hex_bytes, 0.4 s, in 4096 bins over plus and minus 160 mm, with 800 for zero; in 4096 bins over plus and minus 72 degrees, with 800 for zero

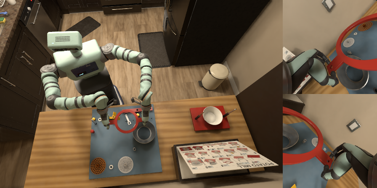R -222 958 242, 1 100 0, 8 0 -100, 15, tips 14 18 91, 14 54 93, 5 38 53. L 10 957 261, 1 100 0, -7 0 100, 16, tips 13 -17 91, 15 -54 92, 5 -38 52. Base. Camera 1207, -1 90 43, 100 1 0

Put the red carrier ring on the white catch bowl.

80C803804801804800FE18008008008008008008008008007F47FD807800800800FF28008008008008008008008008008ACA647FF
